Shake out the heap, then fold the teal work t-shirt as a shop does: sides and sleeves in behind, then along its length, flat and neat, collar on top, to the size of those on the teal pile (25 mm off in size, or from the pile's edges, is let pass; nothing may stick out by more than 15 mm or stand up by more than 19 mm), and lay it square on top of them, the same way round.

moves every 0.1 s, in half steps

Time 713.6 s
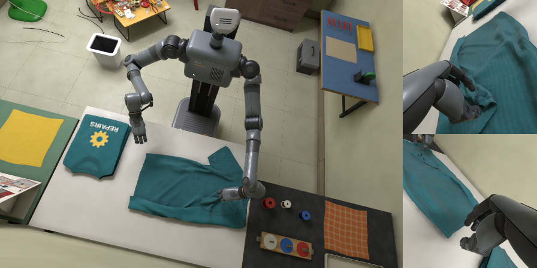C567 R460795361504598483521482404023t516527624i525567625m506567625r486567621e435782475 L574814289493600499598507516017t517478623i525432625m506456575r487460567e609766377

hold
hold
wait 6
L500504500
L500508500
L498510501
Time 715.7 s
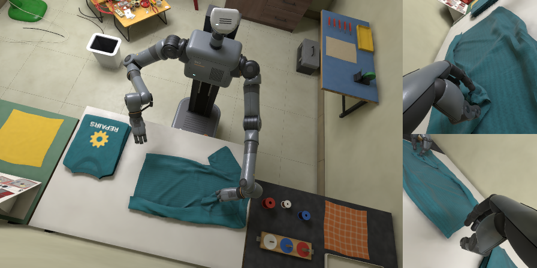C567 R460795361504598483521482404023t516527624i525567625m506567625r486567621e435782475 L573822290493600499598507516018t517478623i526431625m506456575r487460567e608767378

L498510501
L498510501
L498510501
L500510500
L500504500
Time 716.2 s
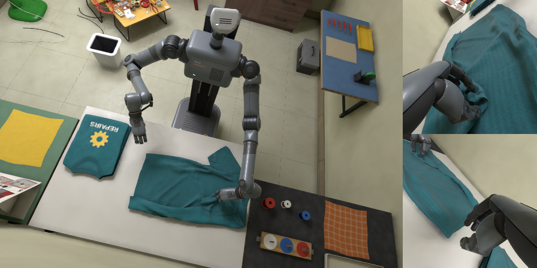C567 R460795361504598483521482404023t516527624i525567625m506567625r486567621e435782475 L573824290493600499598507516018t517478623i526431625m506456575r487460567e607767378

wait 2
Lt500499500
Lt500495500i500504500
hold
Lt500496500i500505500
Lt500497500i500505500
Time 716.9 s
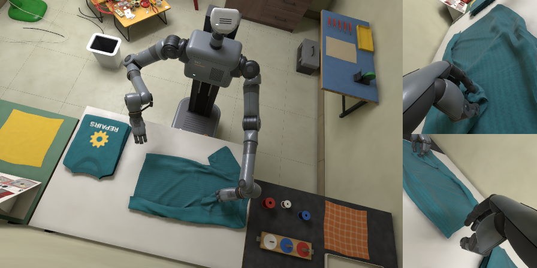C567 R460795361504598483521482404023t516527624i525567625m506567625r486567621e435782475 L573824290493600499598507516011t517473623i525435625m506456575r487460567e607767378

Lt500497500i500505500
Lt500497500i500505500
Lt500496500i500505500
Lt500496500i500505500
Lt500496500i500505500
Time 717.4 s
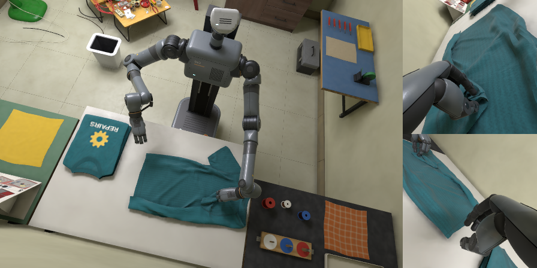C567 R460795361504598483521482404023t516527624i525567625m506567625r486567621e435782475 L573824290493600499598507516002t517468623i524442625m506456575r487460567e607767378

Lt500496500i500505500
Lt500496500i500506500
Lt500496500i500506499
Lt500495500i500507498
Lt500494500
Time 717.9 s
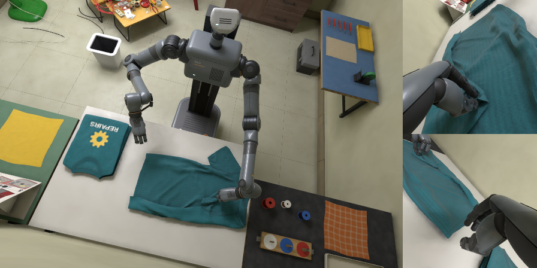C567 R460795361504598483521482404023t516527624i525567625m506567625r486567621e435782475 L573824290493600499598507516000t517464624i524448625m506456575r487460567e607767378

Lt500493499
Lt501487495i499512495m500500499r500500499
Lt504472487i498528485m500500497r500500497
Lt507460477i497540473
Lt508459476i497541471m500500497r500500497
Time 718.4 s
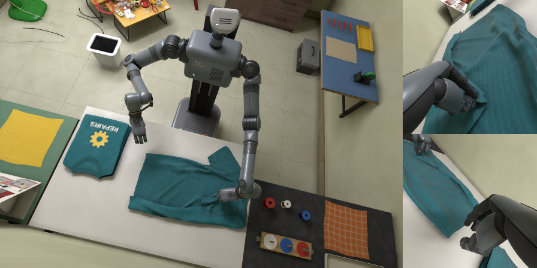C567 R460795361504598483521482404023t516527624i525567625m506567625r486567621e435782475 L573824290493600499598507516000t513461623i524450625m506456573r487460564e607767378

Li497539472m500500497r500500497
Lt512471483i498525479m500500497r500500497
Lt510477487i499517486m500500497r500500497
Lm500500497r500500497
Lm500500497
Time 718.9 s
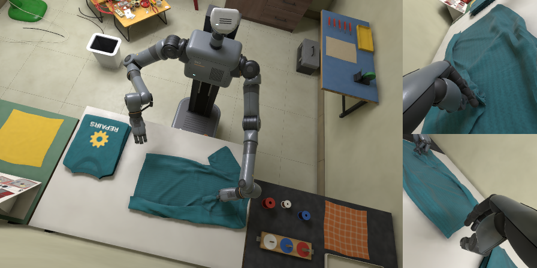C567 R460795361504598483521482404023t516527624i525567625m506567625r486567621e435782475 L573824290493600499598507516000t511444616i522468616m506452570r487459559e607767378

Lm500500497r500499498
Li499518484m500500497r500499498
Lt510481489
Li499518485r500499499
Lt509482490i499516487m500501498
Lr500499499
Li499517485
L499496503i499518484
L500488504i499517485
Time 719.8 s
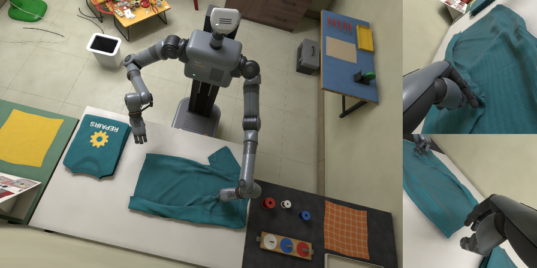C567 R460795361504598483521482404023t516527624i525567625m506567625r486567621e435782475 L572824290493600499598507516000t511441615i522471614m506451569r486457556e607768378

L501484506i499515487
L501482509
L498486513
L497492515
L497496518
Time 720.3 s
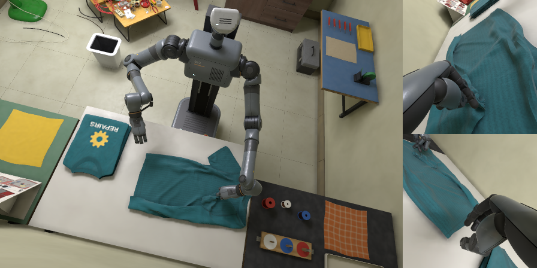C567 R460795361504598483521482404023t516527624i525567625m506567625r486567621e435782475 L572820293493600499598507516000t511441615i522471614m506451569r486457556e611773381

L496498521t509483490i499513489m500501498
L498500520t508490494i500506495m500500497r500499498
L498500517t506497498i500500499
Lt505504502i501494504m500500497r500499498
L499500503t504511505i501489507r500499498
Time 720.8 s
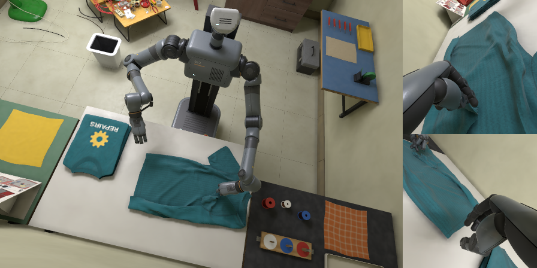C567 R460795361504598483521482404023t516527624i525567625m506567625r486567621e435782475 L572820297493600499598507516000t512442615i522466617m506450567r486457554e614778385

Lt502516506i501484507m500501498r500499499
Lm500503500r500500502
Lt502511505m500504501r500501504
L500492500m500505501r500502505
L501484497t502507503m500503501r500502504
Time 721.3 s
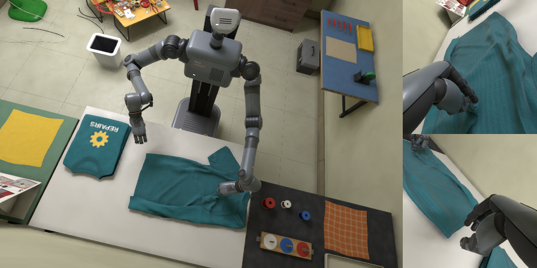C567 R460795361504598483521482404023t516527624i525567625m506567625r486567621e435782475 L572820297493600499598507516000t511453620i523459621m506454567r487458558e614778385

L502476492r500501503
L505474488i501491503m500500502r500500502
L509480483t502506501m500500502
L511486480r500500501
L511490482t501505501
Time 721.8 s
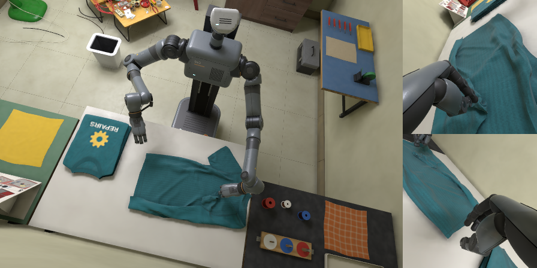C567 R460795361504598483521482404023t516527624i525567625m506567625r486567621e435782475 L573814294493600499598507516000t511454619i523459621m506456569r487459561e613773381

L508494486t501505502
L505498493
Lt501505502
L500500500
Lt501504501
Lt498503501i501490504
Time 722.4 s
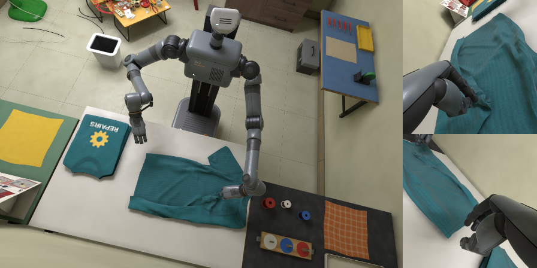C567 R460795361504598483521482404023t516527624i525567625m506567625r486567621e435782475 L574813292493600499598507516000t511455619i523458622m506456569r487459561e612770380

Lt497507502i501487505m500501502
Lt499519504i502475506m500503515r500503509
Lt501535504i504460503m500482542r501497535
Lt503546500i504454498m500449550r498469556
Lt503536498i504462494m500439534r496442548
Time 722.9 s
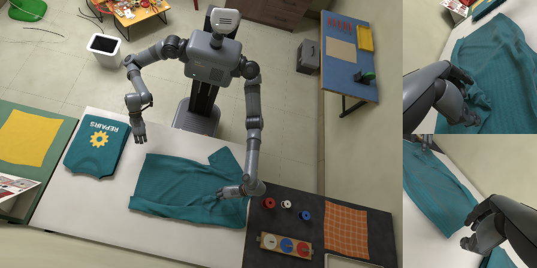C567 R460795361504598483521482404023t516527624i525567625m506567625r486567621e435782475 L574813292493600499598507516067t510498624i528406627m506425621r486444612e612770380

Lt505520497i502480495r495439521
Lt504510498m500481500
Lm500493500r499485498
Lr500495499
Lt501501500
Li500501500
